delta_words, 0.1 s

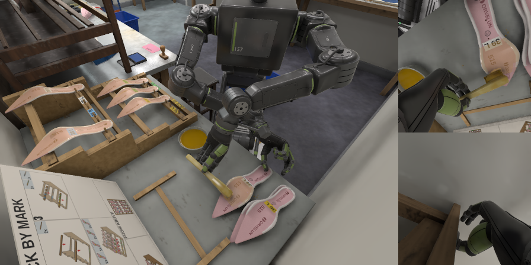R 247 573 344, -25 21 -94, 96 -7 -27, 40, tips 15 19 124, 24 75 125, 6 74 125, -10 40 66, -21 39 60. L 15 518 311, -58 47 -67, -20 -87 -44, 4, tips 14 -41 122, 22 -57 126, 4 -61 125, -14 -61 123, -28 -65 110. Base. Camera 1387, -1 75 67, 100 1 0

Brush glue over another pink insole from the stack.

R left 1 down 5 away 1 tipaway 0 close 2t510502499i500500500r500500501l501500500 L left 1 down 1 near 1 tipaway 0 close 4t505481492i498513495m500500500r501505498l500500500 B500500500
